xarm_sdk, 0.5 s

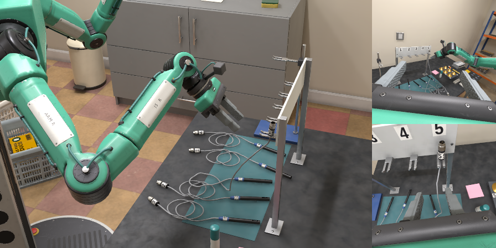R 629 -429 308, 63 -35 -69, -48 -88 0, 45. L 520 131 530, 25 -97 -7, -97 -25 1, 110. Camera 272 -1490 1052, 17 81 -56, 97 -23 -4
right.set_servo_cartesian([629.3, -429.1, 308.2, 179.7, -46.1, -28.3])
right.set_gripper_position(346)
left.set_servo_cartesian([520.1, 130.9, 530.0, 168.2, -85.8, -63.8])
left.set_gripper_position(850)

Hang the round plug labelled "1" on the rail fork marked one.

right.set_servo_cartesian([563.6, -306.9, 262.4, 179.8, -46.9, -25.1])
left.set_servo_cartesian([520.4, 131.3, 529.9, 168.8, -85.9, -64.3])
